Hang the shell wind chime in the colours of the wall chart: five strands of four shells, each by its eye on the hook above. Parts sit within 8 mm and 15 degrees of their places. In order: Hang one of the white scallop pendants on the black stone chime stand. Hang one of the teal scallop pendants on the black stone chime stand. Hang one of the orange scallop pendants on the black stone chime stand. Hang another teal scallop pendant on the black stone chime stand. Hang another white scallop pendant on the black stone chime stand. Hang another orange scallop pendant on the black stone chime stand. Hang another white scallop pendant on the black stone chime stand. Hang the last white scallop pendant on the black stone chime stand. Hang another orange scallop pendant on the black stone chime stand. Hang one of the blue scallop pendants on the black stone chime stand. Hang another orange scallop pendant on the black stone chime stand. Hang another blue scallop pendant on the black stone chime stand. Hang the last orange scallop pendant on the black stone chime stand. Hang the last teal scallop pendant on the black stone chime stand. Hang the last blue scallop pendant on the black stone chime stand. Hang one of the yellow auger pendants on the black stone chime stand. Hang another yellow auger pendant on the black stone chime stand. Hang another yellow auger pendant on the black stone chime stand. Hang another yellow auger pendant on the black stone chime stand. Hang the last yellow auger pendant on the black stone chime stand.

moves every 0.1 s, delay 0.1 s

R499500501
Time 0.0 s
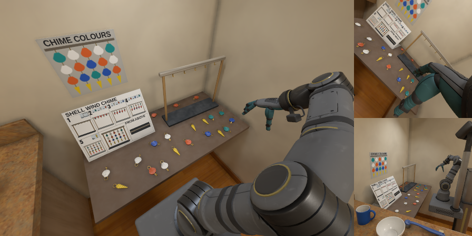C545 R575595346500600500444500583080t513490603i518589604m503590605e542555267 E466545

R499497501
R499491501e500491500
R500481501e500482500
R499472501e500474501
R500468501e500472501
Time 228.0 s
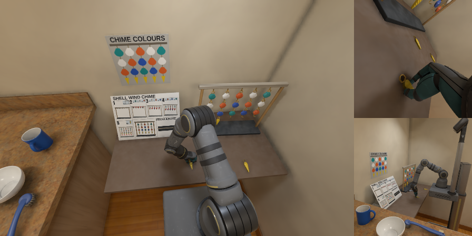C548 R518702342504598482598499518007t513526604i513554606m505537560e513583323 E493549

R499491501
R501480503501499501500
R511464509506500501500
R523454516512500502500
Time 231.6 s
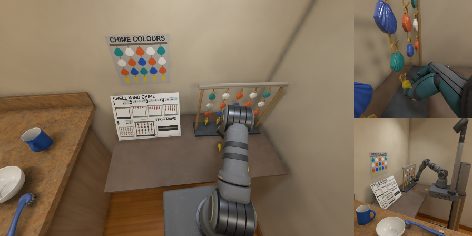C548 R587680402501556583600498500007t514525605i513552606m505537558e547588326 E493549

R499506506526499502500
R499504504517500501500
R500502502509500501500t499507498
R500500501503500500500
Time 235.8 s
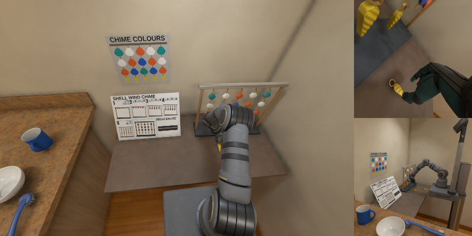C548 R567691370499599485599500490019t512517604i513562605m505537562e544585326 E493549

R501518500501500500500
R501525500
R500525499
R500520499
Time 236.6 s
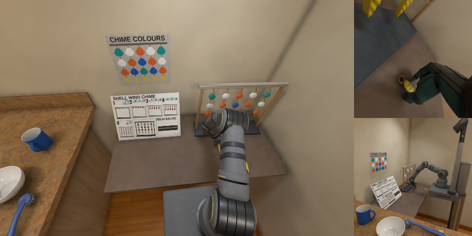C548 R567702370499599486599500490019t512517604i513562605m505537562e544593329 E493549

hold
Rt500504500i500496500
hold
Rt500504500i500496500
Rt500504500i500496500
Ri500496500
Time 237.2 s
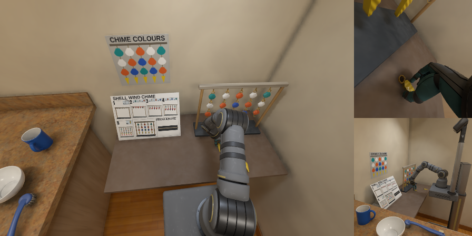C548 R567702370499599486599500490014t512521604i513559605m505537562e544593329 E493549

Rt500503500i500496500
Rt500503500i500495500
Rt500503500i500495500
Rt500503500i500494500
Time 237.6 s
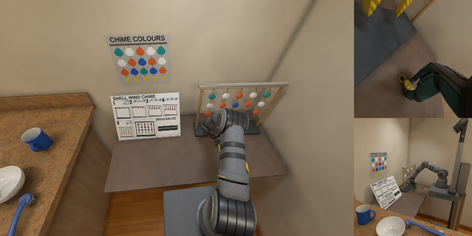C548 R567702370499599486599500490009t513524604i513556605m505537562e544593329 E493549

Rt501500500i500498499
Rt501503499i501495498m500500499
Rm500500497
Rt500504499i501495499
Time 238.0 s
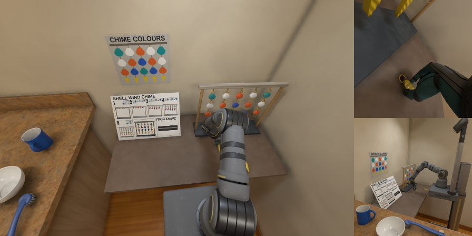C548 R567702370499599486599500490008t513525604i513553605m505537562e544593329 E493549

Rm500500497
Rm500500498
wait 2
R500490501
R501478502502500500500
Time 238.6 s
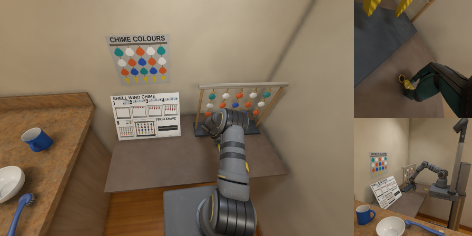C548 R567702370499599486599500490008t513525604i513553605m505537558e544593329 E493549

R507463504510500498500
R515454505520501496500
R525454508529502493500
R533459511533503491500
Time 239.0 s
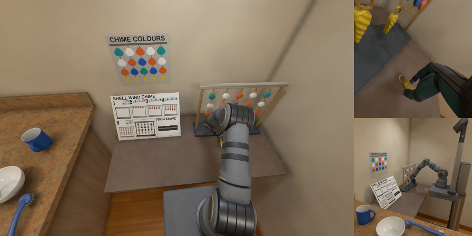C548 R571688372503600505599498489008t513525604i513553605m505537558e543579323 E493549

R537467514534502491500
R540473515533501492500
R541478516530499494500
R541480517528497495500
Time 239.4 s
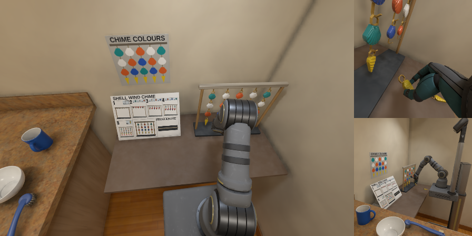C548 R585678378513590541599493486008t513525604i513553605m505537558e540573319 E493549

R541483520525494497500
R541486522522491499500
R539491526518488502500
R535496528514487504500
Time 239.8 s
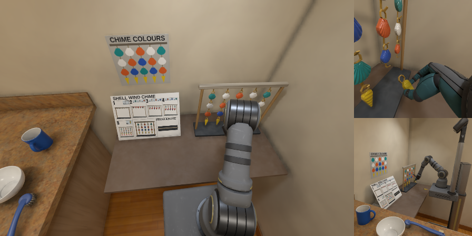C548 R597673385511577562599493491008t513525604i513553605m505537558e543574319 E493549

R527501528510489505500
R519504526507492504500t501505499i500496499m500500499
R510504518
hold
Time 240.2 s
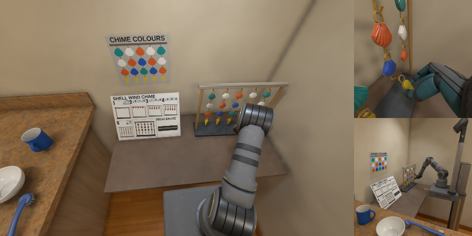C548 R605673394499570571600499503007t513525604i513553605m505537558e554578319 E493549

R502500503
hold
hold
hold
hold
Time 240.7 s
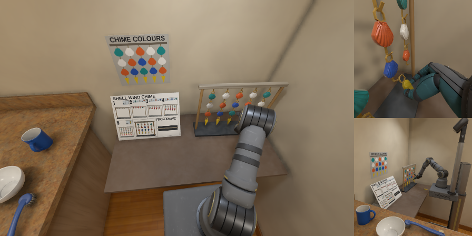C548 R606673395498570572600499503007t513525604i513553605m505537557e556580319 E493549

hold
R499500500
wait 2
R499501503500499500500
R500503505499498499500
R500504507
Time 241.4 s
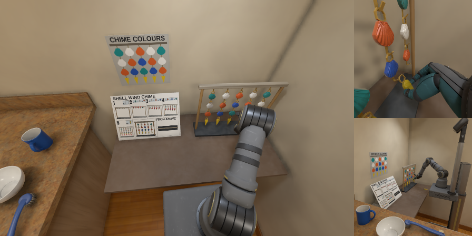C548 R605674396498570572600499504007t513525604i513553605m505537557e556580319 E493549

R500505508
R499505508
R499506508
R500508507
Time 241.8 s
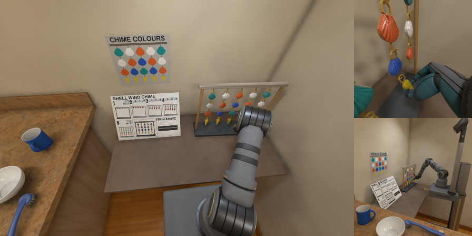C548 R605675398498570571600498505007t513525604i513553605m505537557e555583321 E493549

R501510506502500500500
R501512506510500500500
R501511507519500501500
R499510507526499502500
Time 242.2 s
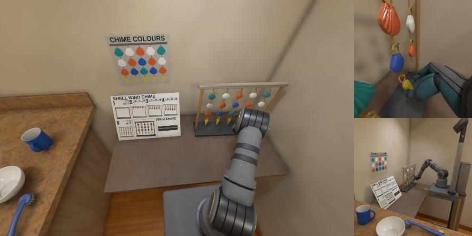C548 R605679401498566575600498505007t513525604i513553605m505537557e557586322 E493549

R499508507528499502500
R499506507526499502500
R499505506523500501500
R500503504516500501500
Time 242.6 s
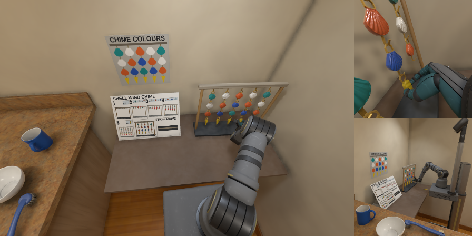C548 R605681404496541591600498505007t513525604i513553605m505537557e565596322 E493549

hold
hold
hold
Rt500503499i500497499
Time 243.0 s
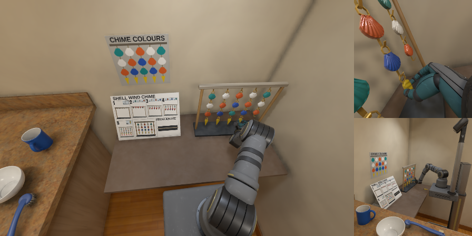C548 R605681405496531595600498505007t513525604i513553605m505537557e567602322 E493549

Rt500501500i500499500
Rt500499500i500501500
Rt500499500i500501500
Rt500498500i500502500
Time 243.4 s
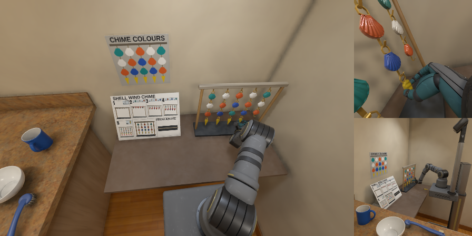C548 R605681405496531595600498505009t513524604i513554605m505537557e567602322 E493549

Rt500497500i500503500
Rt500494500i500506500m500500501
Rt500495500m500500502
Ri500504500
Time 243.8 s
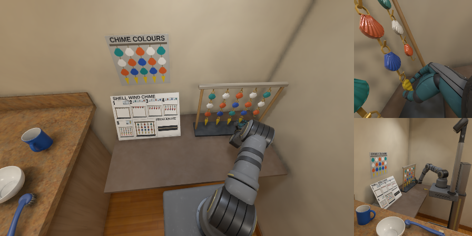C548 R605681405496531595600498505015t513519604i513559605m505537558e567602322 E493549

Rm500500504
R500499499
R500497491499500500500
R499494479497501499500
